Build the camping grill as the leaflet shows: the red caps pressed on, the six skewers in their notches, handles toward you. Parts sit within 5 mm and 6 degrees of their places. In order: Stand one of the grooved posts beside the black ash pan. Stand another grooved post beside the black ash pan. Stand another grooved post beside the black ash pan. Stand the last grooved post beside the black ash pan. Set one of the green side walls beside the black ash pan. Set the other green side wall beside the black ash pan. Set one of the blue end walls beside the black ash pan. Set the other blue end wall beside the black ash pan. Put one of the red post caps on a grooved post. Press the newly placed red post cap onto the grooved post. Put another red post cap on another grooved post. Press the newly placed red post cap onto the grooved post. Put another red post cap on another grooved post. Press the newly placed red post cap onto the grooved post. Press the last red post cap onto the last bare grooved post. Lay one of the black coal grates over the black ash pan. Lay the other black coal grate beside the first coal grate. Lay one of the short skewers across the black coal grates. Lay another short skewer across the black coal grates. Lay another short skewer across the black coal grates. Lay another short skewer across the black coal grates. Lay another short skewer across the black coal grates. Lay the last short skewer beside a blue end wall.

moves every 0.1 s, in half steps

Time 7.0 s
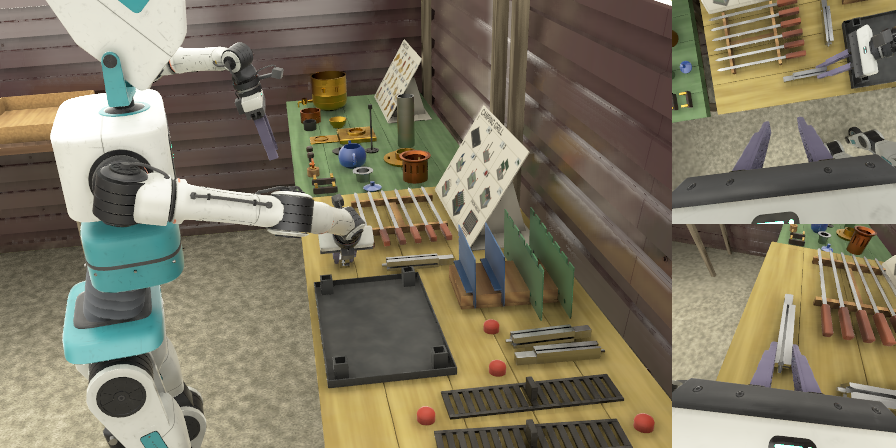C525 R497729679492571570599500511026e475647571 L455666711524597506509504400050e372610740

R502438496
R511424481498496490500e525418474
R519428458496492479500e525406463
R532442429491486465500e521398452
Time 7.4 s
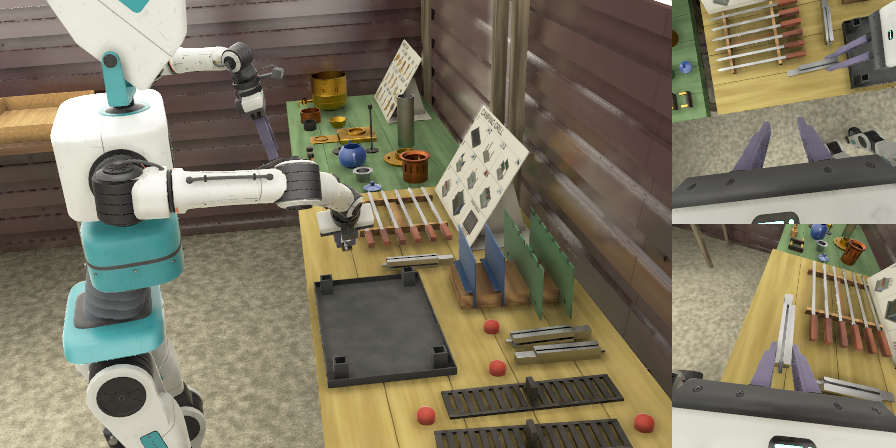C525 R500713673498573568598488515026e480630566 L455666711524597506509504400050e372609740

R541458402487480455500e511394450
R547464390483476449500e499388453
R547464390481474450500e486388468
R536472413484480462500e482414486
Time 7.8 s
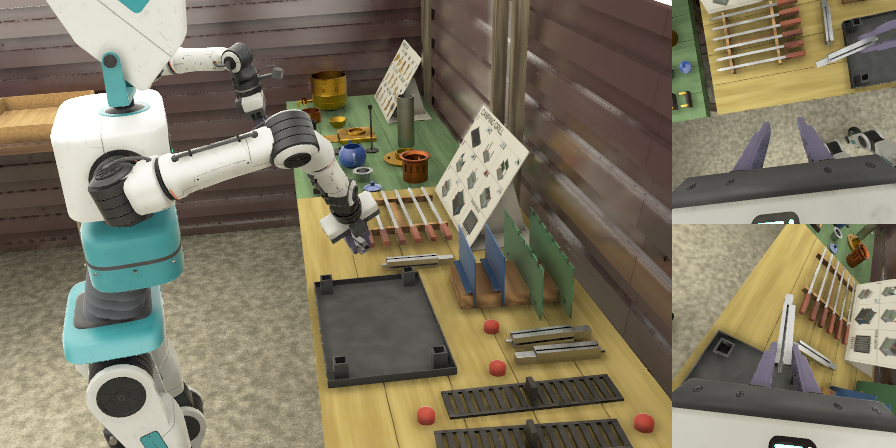C525 R510706649516579559583457535026e480605557 L454666711524597506509504400050e372610740

R526480442487486475500e484442497 L500500500
R520486454488490482500e485456500
R519486456490490483500e490470489
R520484454489488480500e495480472
